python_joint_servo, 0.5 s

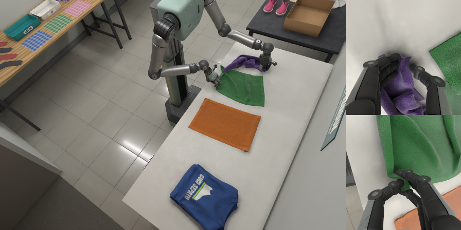R joints -18 22 -33 121 -8 -69 45, 361 -72 847, 38 21 -90, 92 0 39, 0, tips 0 -7 142, 23 -5 144, 0 11 149, -23 -7 141. L joints 24 3 -5 67 1 -89 75, 607 258 820, 3 9 -100, -29 -95 -9, 24, tips 0 23 145, 23 -17 147, 0 -19 147, -23 -20 146. Torso joints 868. Base. Camera 885 -1111 2266, -40 37 -84, 82 56 -14
right.servo_j([-0.312, 0.380, -0.571, 2.121, -0.133, -1.207, 0.785])
right.gripper.move(0.000)
right.move_thumb(0.000, -0.007, 0.142)
right.move_index(0.023, -0.005, 0.144)
right.move_middle(0.000, 0.011, 0.149)
right.move_ring(-0.023, -0.007, 0.141)
left.servo_j([0.420, 0.060, -0.089, 1.170, 0.022, -1.561, 1.308])
left.gripper.move(0.024)
left.move_thumb(0.000, 0.023, 0.145)
left.move_index(0.023, -0.017, 0.147)
left.move_middle(0.000, -0.019, 0.147)
left.move_ring(-0.023, -0.020, 0.146)
torso.move(0.868)
base.move(0.000, 0.000, 0.000)

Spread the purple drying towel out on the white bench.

right.servo_j([-0.313, 0.379, -0.569, 2.120, -0.135, -1.208, 0.785])
right.move_thumb(0.000, 0.009, 0.132)
right.move_index(0.023, -0.012, 0.140)
right.move_middle(0.000, -0.010, 0.140)
right.move_ring(-0.023, -0.008, 0.141)
left.servo_j([0.425, 0.063, -0.077, 1.156, 0.018, -1.553, 1.300])
left.gripper.move(0.007)
left.move_thumb(0.000, 0.014, 0.145)
left.move_index(0.023, -0.006, 0.146)
left.move_middle(0.000, -0.010, 0.147)
left.move_ring(-0.023, -0.011, 0.146)
